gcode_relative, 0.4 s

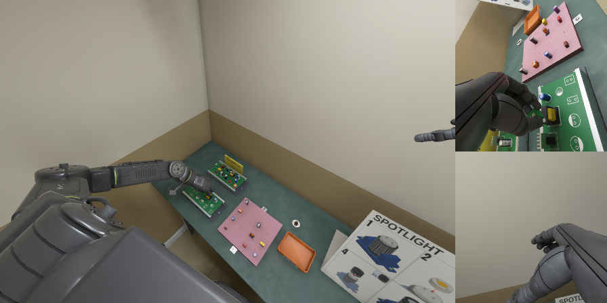R 480 -162 582, 46 57 -68, 77 -64 -1, 81, tips 13 -10 103, 18 89 104, 3 90 105, -11 90 102, -24 88 86. L 410 315 86, 21 5 -98, -28 96 -1, 9, tips 12 -30 105, 20 -50 106, 5 -52 105, -8 -35 49, -18 -34 44. Base. Camera 123 40 756, 60 34 -72, 49 -87 0

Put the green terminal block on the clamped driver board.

T1 G91 G1 X0.0 Y0.4 Z0.1
T2 G91 G1 X11.6 Y68.3 Z-15.1 A-0.4 B-0.7 C-20.4 S0.0
